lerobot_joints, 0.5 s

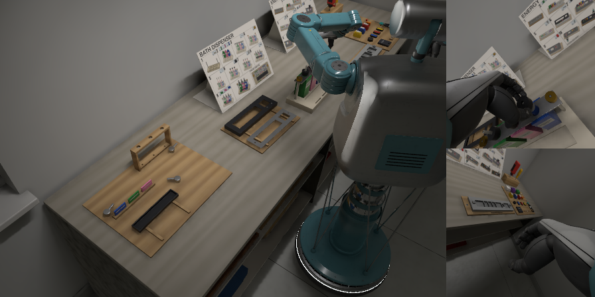R joints 115 59 -104 118 -116 68 -114, 519 -251 224, 0 0 -100, 100 -1 0, 35, tips 15 22 124, 24 72 125, 7 72 125. L joints 104 29 -100 91 64 -105 125, 567 221 191, 2 1 -100, -42 -91 -2, 25, tips 15 -28 124, 24 -68 125, 6 -68 124. Torso joints 292. Base. Camera -1045 505 1139, 69 8 -72, 12 -99 1
{"right_j1.pos": 114.5, "right_j2.pos": 59.2, "right_j3.pos": -104.3, "right_j4.pos": 118.5, "right_j5.pos": -116.1, "right_j6.pos": 68.4, "right_j7.pos": -113.8, "right_grip.pos": 37, "right_thumb_x.pos": 14.7, "right_thumb_y.pos": 21.6, "right_thumb_z.pos": 124.0, "right_index_x.pos": 24.1, "right_index_y.pos": 71.6, "right_index_z.pos": 125.5, "right_middle_x.pos": 6.6, "right_middle_y.pos": 71.9, "right_middle_z.pos": 124.9, "left_j1.pos": 104.4, "left_j2.pos": 28.5, "left_j3.pos": -100.2, "left_j4.pos": 90.5, "left_j5.pos": 64.2, "left_j6.pos": -104.7, "left_j7.pos": 124.6, "left_grip.pos": 26, "left_thumb_x.pos": 15.2, "left_thumb_y.pos": -28.0, "left_thumb_z.pos": 123.6, "left_index_x.pos": 23.5, "left_index_y.pos": -68.0, "left_index_z.pos": 125.3, "left_middle_x.pos": 6.4, "left_middle_y.pos": -67.9, "left_middle_z.pos": 124.0, "t1.pos": 291.6, "forward.pos": 0.0, "left.pos": 0.0, "turn_left.pos": 0.0}

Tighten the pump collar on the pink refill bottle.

{"right_j1.pos": 114.5, "right_j2.pos": 59.2, "right_j3.pos": -104.3, "right_j4.pos": 118.5, "right_j5.pos": -116.1, "right_j6.pos": 68.4, "right_j7.pos": -113.8, "right_grip.pos": 37, "right_thumb_x.pos": 14.8, "right_thumb_y.pos": 21.7, "right_thumb_z.pos": 124.0, "right_index_x.pos": 24.5, "right_index_y.pos": 72.0, "right_index_z.pos": 125.5, "right_middle_x.pos": 6.7, "right_middle_y.pos": 71.9, "right_middle_z.pos": 124.8, "left_j1.pos": 103.0, "left_j2.pos": 28.4, "left_j3.pos": -100.7, "left_j4.pos": 90.4, "left_j5.pos": 63.2, "left_j6.pos": -103.8, "left_j7.pos": 125.2, "left_grip.pos": 11, "left_thumb_x.pos": 16.9, "left_thumb_y.pos": -44.3, "left_thumb_z.pos": 119.0, "left_index_x.pos": 22.2, "left_index_y.pos": -59.6, "left_index_z.pos": 123.3, "left_middle_x.pos": 6.2, "left_middle_y.pos": -60.4, "left_middle_z.pos": 121.4, "t1.pos": 291.6, "forward.pos": 0.0, "left.pos": 0.0, "turn_left.pos": 0.0}
